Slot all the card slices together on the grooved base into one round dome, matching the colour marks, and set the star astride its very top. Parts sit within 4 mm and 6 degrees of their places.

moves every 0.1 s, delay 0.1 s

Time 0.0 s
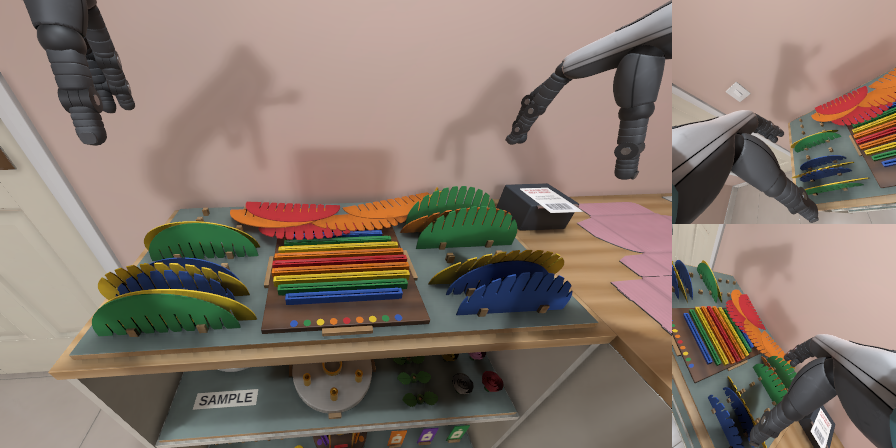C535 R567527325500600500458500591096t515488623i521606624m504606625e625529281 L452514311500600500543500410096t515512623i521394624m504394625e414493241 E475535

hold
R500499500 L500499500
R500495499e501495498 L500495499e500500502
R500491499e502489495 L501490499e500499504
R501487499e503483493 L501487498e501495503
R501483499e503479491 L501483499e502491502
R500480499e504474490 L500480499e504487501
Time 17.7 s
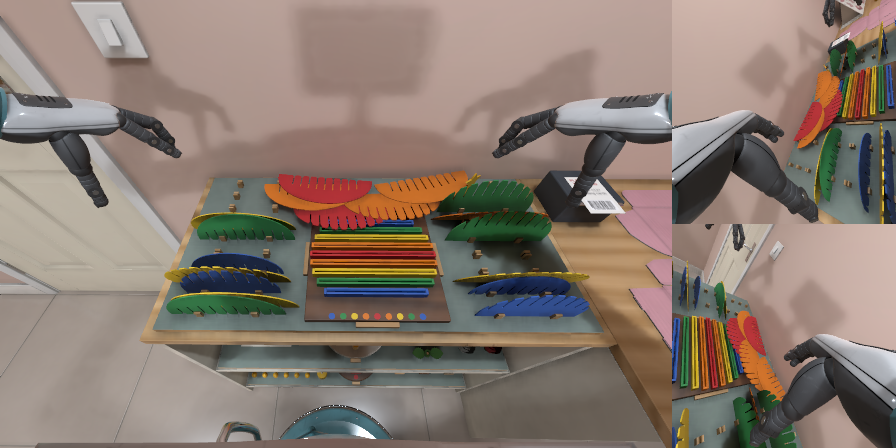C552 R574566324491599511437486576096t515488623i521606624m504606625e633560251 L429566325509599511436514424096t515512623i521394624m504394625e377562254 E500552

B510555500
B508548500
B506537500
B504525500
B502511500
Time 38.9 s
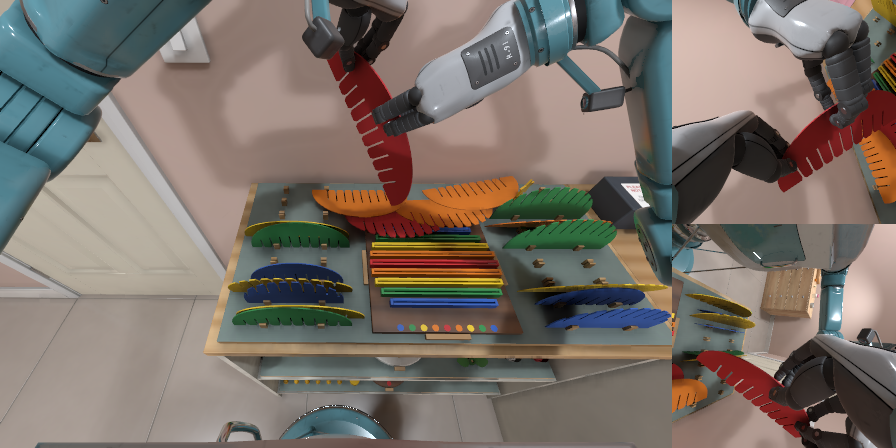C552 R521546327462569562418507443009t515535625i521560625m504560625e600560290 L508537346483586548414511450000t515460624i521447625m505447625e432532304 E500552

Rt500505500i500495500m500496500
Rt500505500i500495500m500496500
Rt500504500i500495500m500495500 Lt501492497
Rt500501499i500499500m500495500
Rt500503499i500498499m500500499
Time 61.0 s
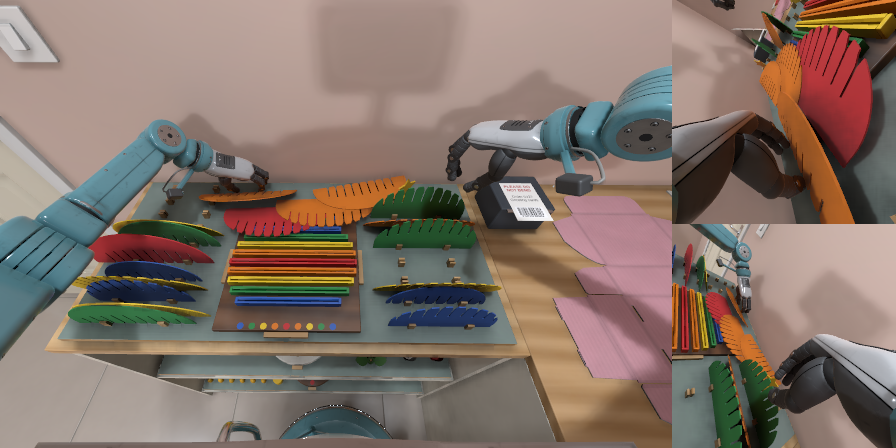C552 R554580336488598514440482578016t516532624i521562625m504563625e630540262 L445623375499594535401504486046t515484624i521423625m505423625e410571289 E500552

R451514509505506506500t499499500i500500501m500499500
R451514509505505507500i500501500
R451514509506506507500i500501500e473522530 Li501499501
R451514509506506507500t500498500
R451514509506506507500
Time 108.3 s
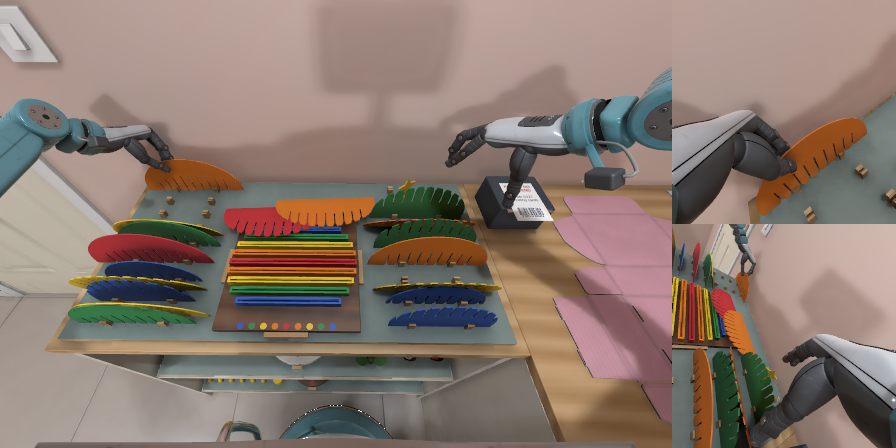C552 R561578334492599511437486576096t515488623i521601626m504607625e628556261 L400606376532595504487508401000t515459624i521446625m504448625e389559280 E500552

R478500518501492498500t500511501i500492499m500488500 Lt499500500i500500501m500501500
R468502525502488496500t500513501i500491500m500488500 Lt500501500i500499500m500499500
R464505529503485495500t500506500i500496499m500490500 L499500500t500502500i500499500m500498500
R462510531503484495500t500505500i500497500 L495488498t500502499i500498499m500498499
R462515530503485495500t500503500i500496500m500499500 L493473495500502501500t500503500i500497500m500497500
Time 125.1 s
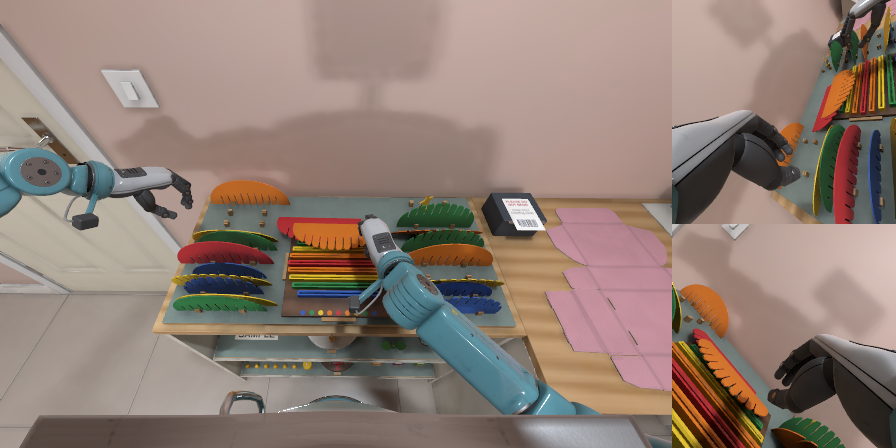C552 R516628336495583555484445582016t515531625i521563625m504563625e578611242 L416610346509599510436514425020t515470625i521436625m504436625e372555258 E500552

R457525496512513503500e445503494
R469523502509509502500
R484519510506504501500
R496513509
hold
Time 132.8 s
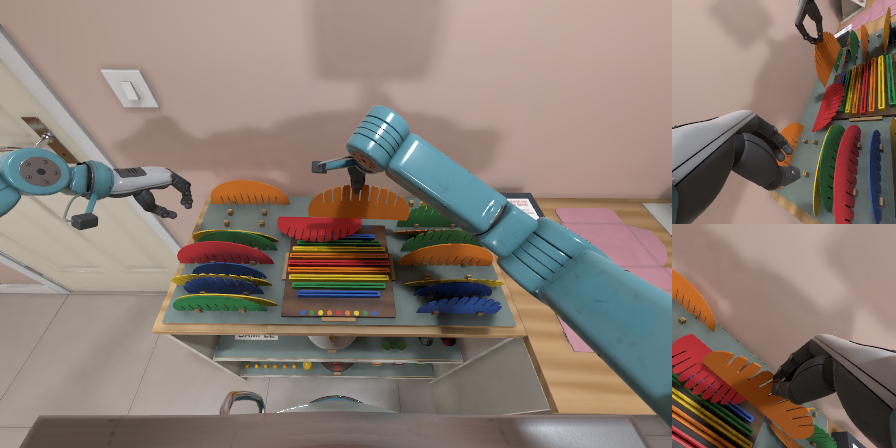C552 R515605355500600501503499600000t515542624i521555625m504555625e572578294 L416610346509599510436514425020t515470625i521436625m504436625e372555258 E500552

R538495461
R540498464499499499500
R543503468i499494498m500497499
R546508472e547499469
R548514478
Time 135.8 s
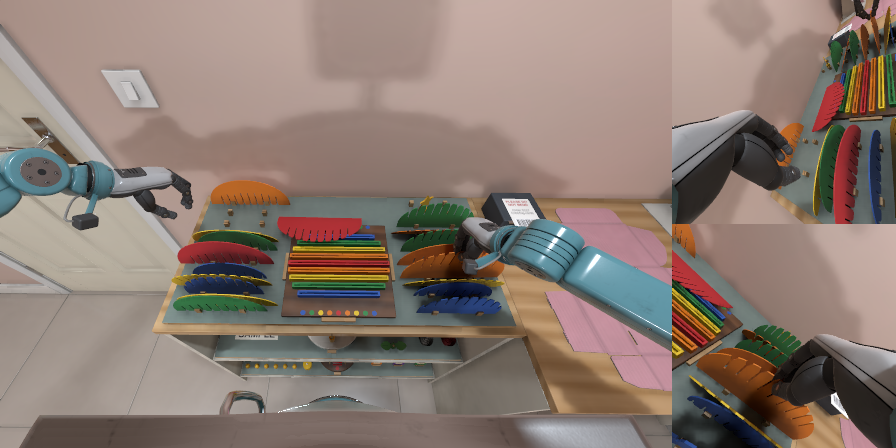C552 R571629328500600504501496600000t515542624i522554625m504555625e623578250 L416610346509599510436514425020t515470625i521436625m504436625e372555258 E500552

R499510499
R498511499t502507498
R499508499
hold
Rt503509497i499494497
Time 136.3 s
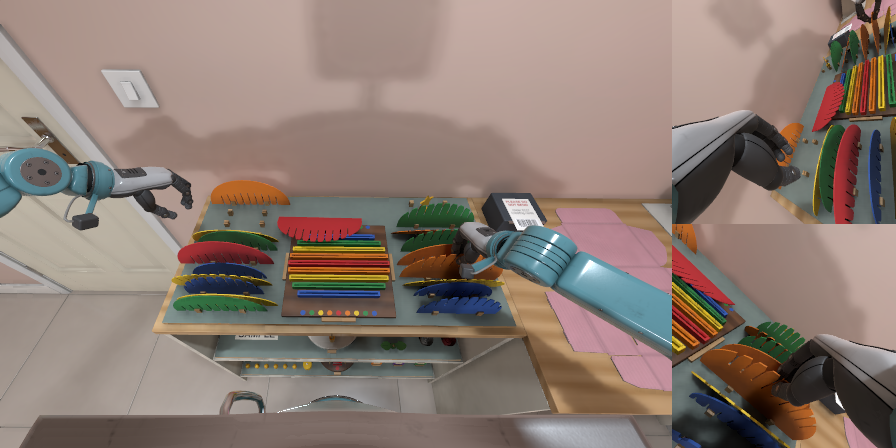C552 R571632328500600503501497600000t514541624i522553625m505554625e622579249 L416610346509599510436514425020t515470625i521436625m504436625e372555258 E500552

hold
R500498500
R500493500
R500486500
R500484500
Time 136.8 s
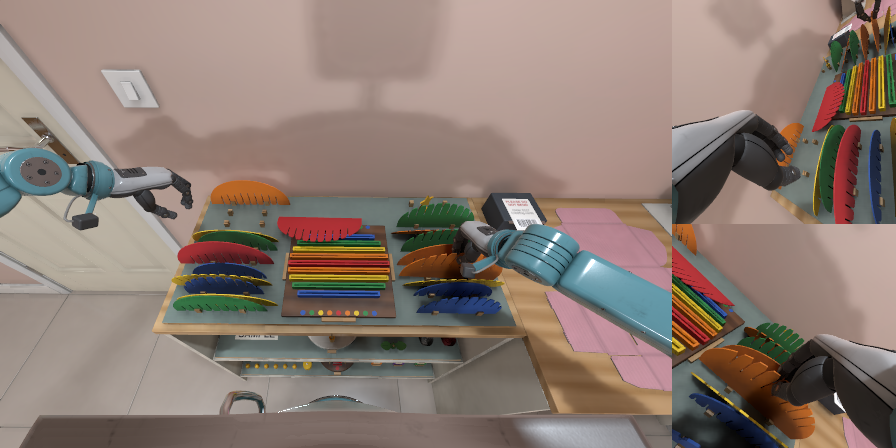C552 R571630328500600504501496600000t515541624i521554625m505554625e622579249 L416610346509599510436514425020t515470625i521436625m504436625e372555258 E500552

R500486501
R500491501
hold
hold
hold
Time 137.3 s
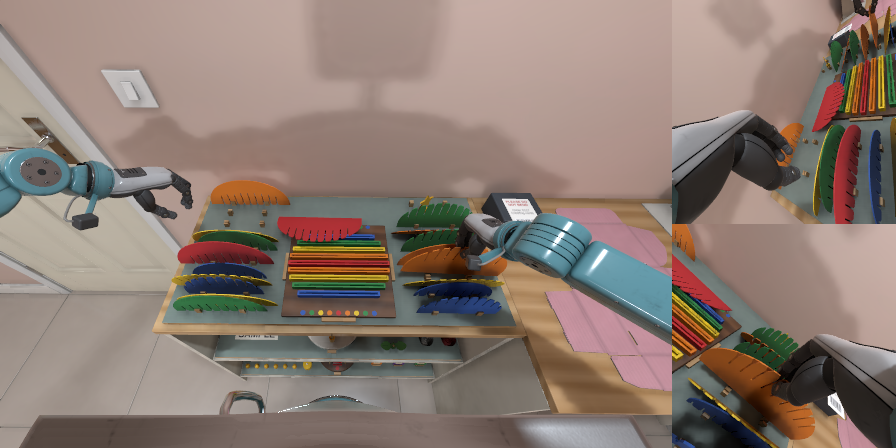C552 R571625328500600503501497600000t515541624i521554625m505554625e623577250 L416610346509599510436514425020t515470625i521436625m504436625e372555258 E500552

R498504500500500497500
R497507500500500494500
R496507500500500494500
R497505500500500495500
R498503500500500497500
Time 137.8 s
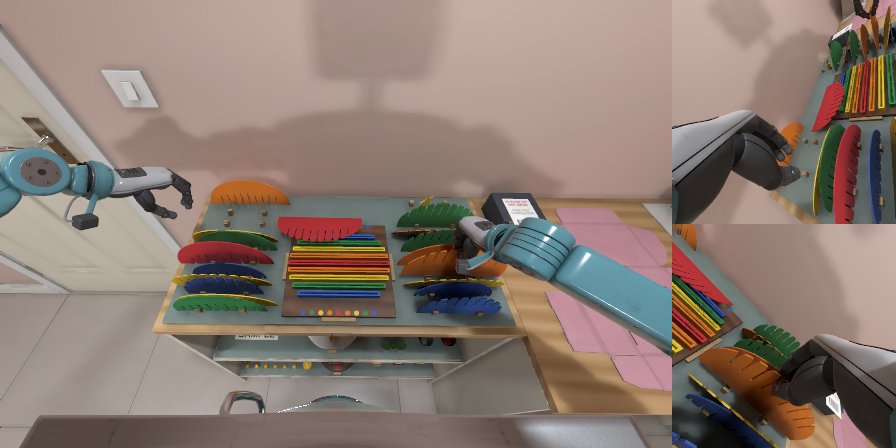C552 R570628328507600503501496600000t515541624i521554625m505554625e621580252 L416610346509599510436514425020t515470625i521436625m504436625e372555258 E500552

R500501500
Rt504508498
hold
hold
R500502500
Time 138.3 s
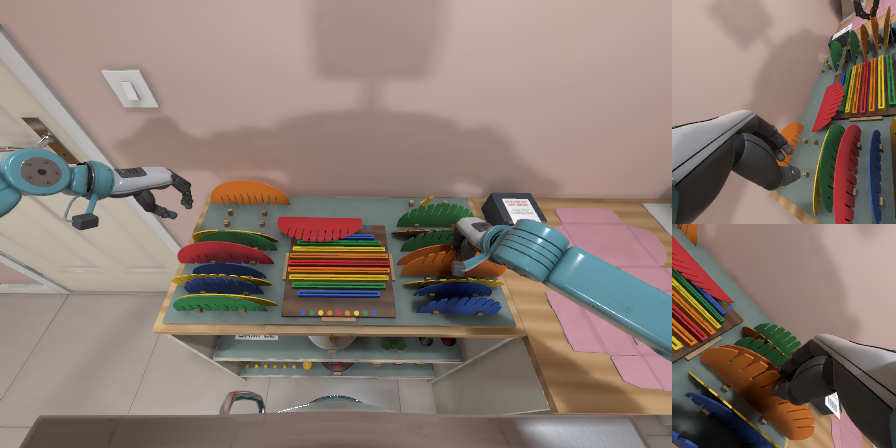C552 R570628328509600504501496600000t515541624i521554625m505554625e620581252 L416610346509599510436514425020t515470625i521436625m504436625e372555258 E500552

R500503500500500499500
R500504499
R500504500
R500504500
R500505500
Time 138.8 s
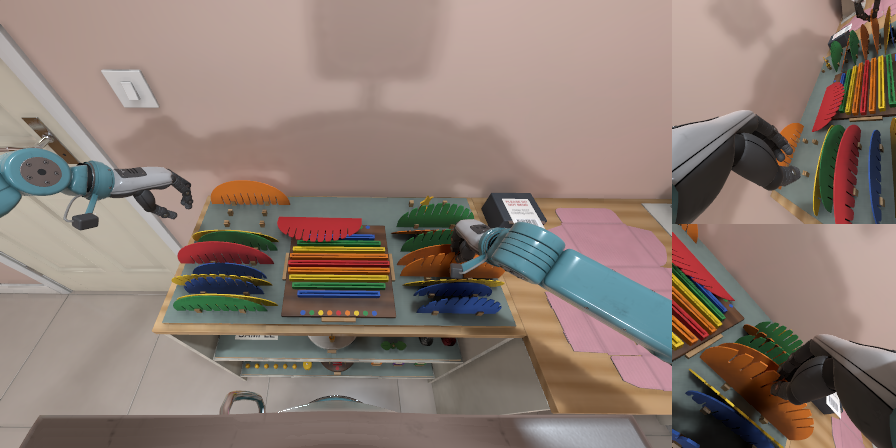C552 R570630328510599503501496600000t516541624i521554625m505554625e620582252 L416610346509599510436514425020t515470625i521436625m504436625e372555258 E500552

R499506500
R499507500
R500508500
R501507500
R500504500
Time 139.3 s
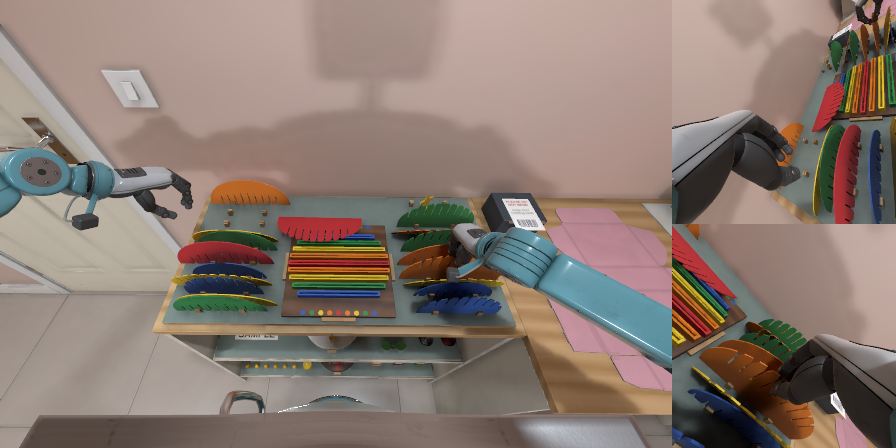C552 R570634328510599503501497600000t516541624i521554625m505554625e619583251 L416610346509599510436514425020t515470625i521436625m504436625e372555258 E500552

hold
R500500500
hold
Rt502507498i499495498m500498499
Rt501502500i500498500m500499500
Rt500499500i500501500m500501500
Rt500499500i500501500m500501500
Rt500498500i500502500m500502500
Rt500498500i500503500m500503500
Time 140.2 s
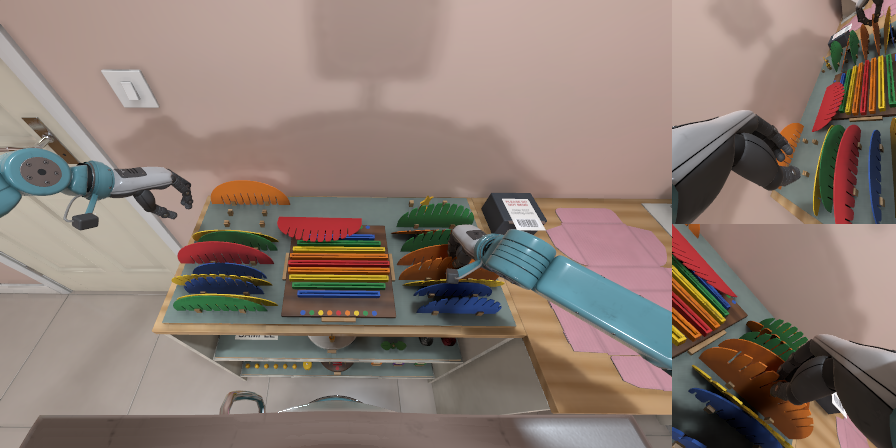C552 R570634328510599503501496600001t515539625i521555625m504555625e619583251 L416610346509599510436514425020t515470625i521436625m504436625e372555258 E500552

Rt500493500i500506500m500506500
Rt500491500i500508500m500508500
hold
hold
hold
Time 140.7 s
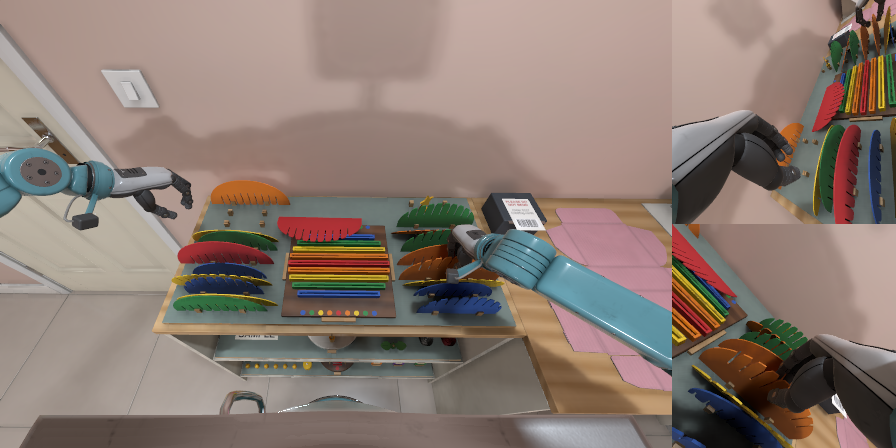C552 R570634328510599504501496600018t515530625i521563625m504564625e619583251 L416610346509599510436514425020t515470625i521436625m504436625e372555258 E500552

hold
hold
hold
R500498500
R500488500500498500500
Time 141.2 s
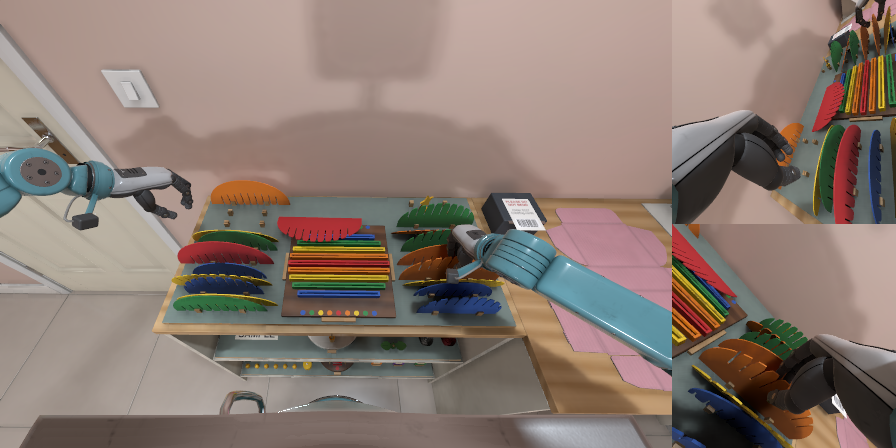C552 R570634328510599503501496600019t515530625i521564625m504564625e619583251 L416610346509599510436514425020t515470625i521436625m504436625e372555258 E500552

R500478501500496501500
R502476504501491502500
R504480506501486503500
R505483508501484503500e517474499
R506485508502483503500
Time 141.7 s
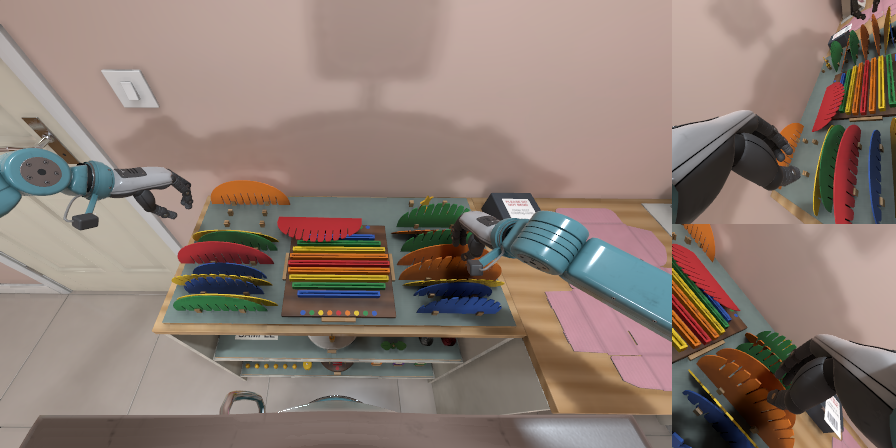C552 R571624330506600506485495599019t515530625i521564625m504564625e623577252 L416610346509599510436514425020t515470625i521436625m504436625e372555258 E500552

R506485508502483503500
R506485507501484504500
R506486507501484504500
R506486508502483503500
R506486508502484503500
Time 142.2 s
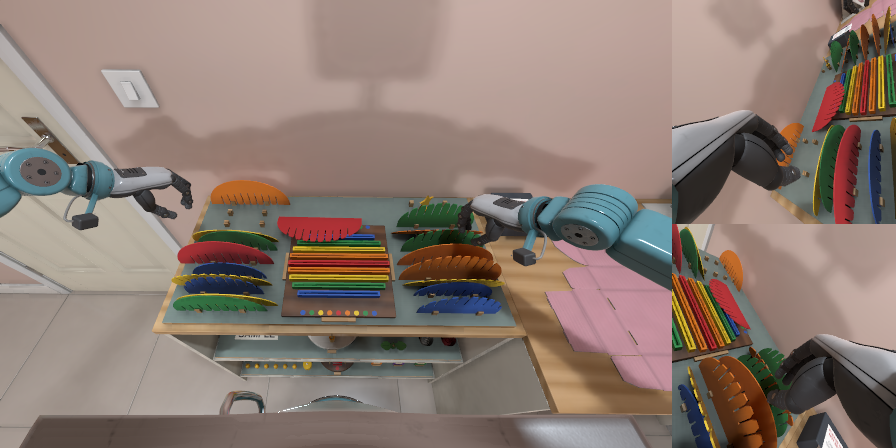C552 R573616334498600509456491589019t515530625i521564625m504564625e629565251 L416610346509599510436514425020t515470625i521436625m504436625e372555258 E500552

R505486507501485503500
R504489506501487502500
R503492505501490502500
R502496503
hold
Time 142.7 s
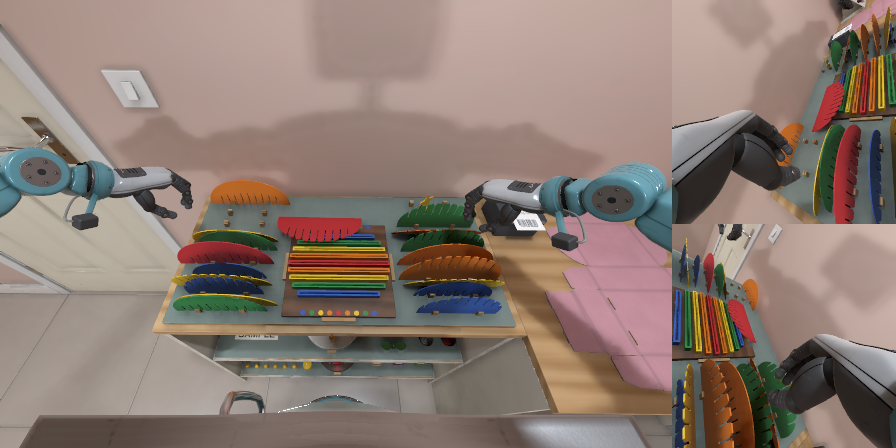C552 R576610337491599511438486577019t515530625i521564625m504564625e631560252 L416610346509599510436514425020t515470625i521436625m504436625e372555258 E500552

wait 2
R499499499 L500499500
Re502502500 Le499504500
R500499500e503505500 Le498507499
R500500500500499500500e503508501 Le497509499
Re503509501 Le497509499
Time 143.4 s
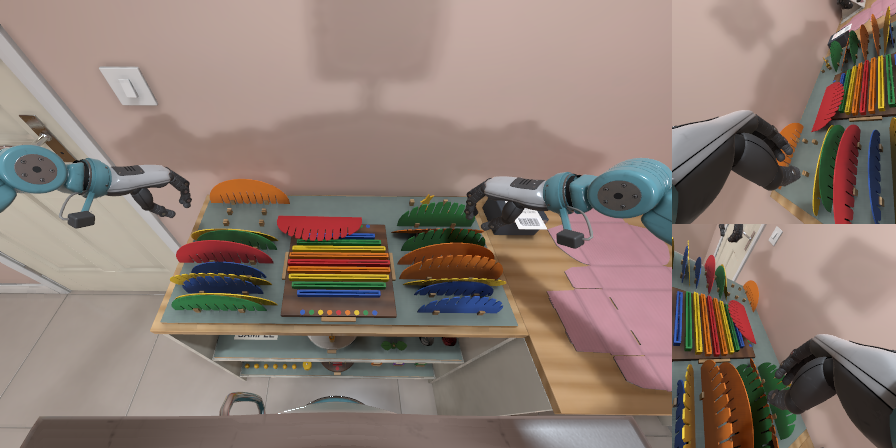C552 R575608337491599510438486577019t515530625i521564625m504564625e631559252 L416608346509599510435514425020t515470625i521436625m504436625e372554257 E500552

R500499500e503510501 L500499500e497511500
Re503511501 Le497512500
Re503512501 Le497513500
R500500500e503512501 L500500500e497513500
Re503511501 Le498512500
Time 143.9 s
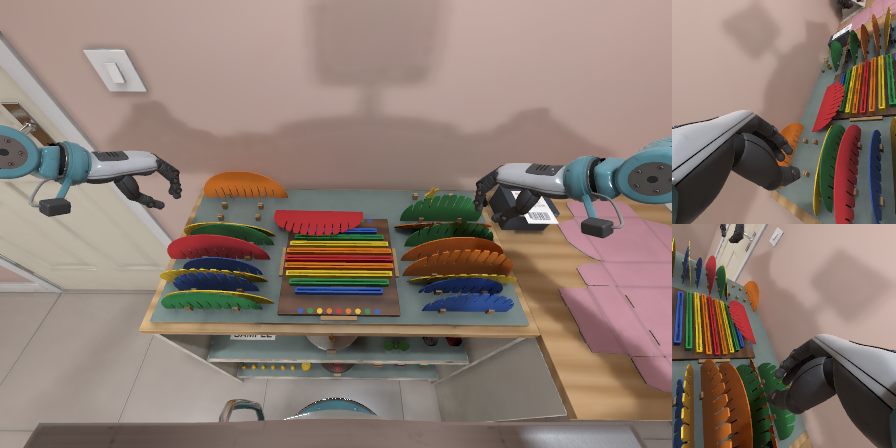C552 R575598334491599511437486577019t515530625i521564625m504564625e633555250 L416598343509599510436514425020t515470625i521436625m504436625e370550254 E500552

R500500500e502509501 L500500500e498511500
Re502508501 Le499509501
R500501500 L500501500
Re501503501 Le500503500
hold
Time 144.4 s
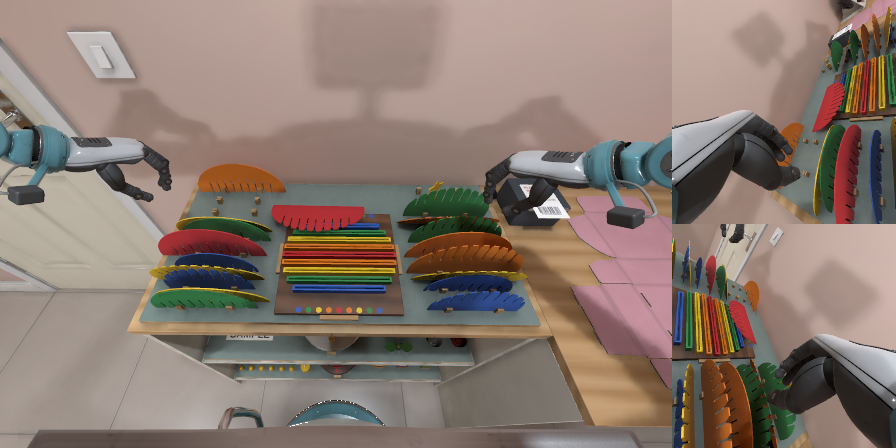C552 R576591332491599511437486577019t515530625i521564625m504564625e634552248 L416590341509599510436514425020t515470625i521436625m504436625e369548252 E500552

hold
hold
hold
L512506505501504501500t500503500i500497500m500497500
L525512511503508502500t500509500i500492500m500492500
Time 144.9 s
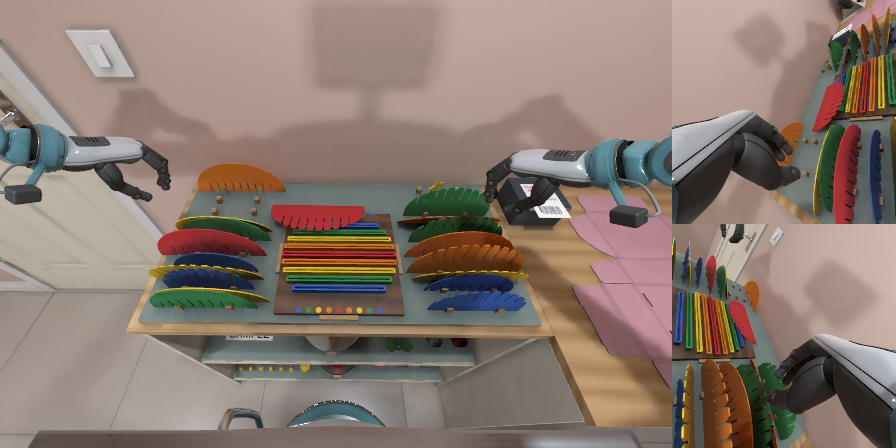C552 R576590332491599511437486576019t515530625i521564625m504564625e634551248 L416590341509599511435514425020t515470625i521436625m504436625e369548252 E500552

L537517516504511504500t500513500i500487500m500487500
L542519519504512504500
L545519520505513504500
L545520520505513504500
L545520519506514504500
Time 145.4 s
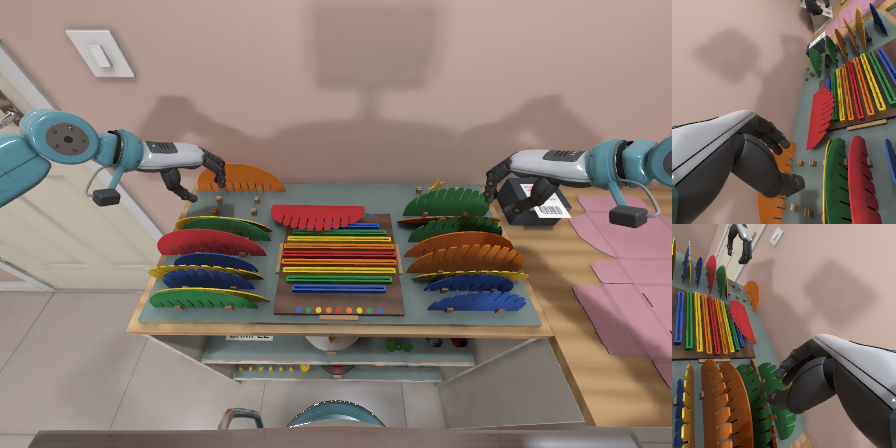C552 R576590332491599511437486577019t515530625i521564625m504564625e634551248 L437599350505599516420514442045t515483625i521423625m504423625e377557266 E500552

L545520519506514504500
L545520519505513505500e532512531
L545520520505513505500e535510530
L544520520505513504500e538510528
L544520519505514504500
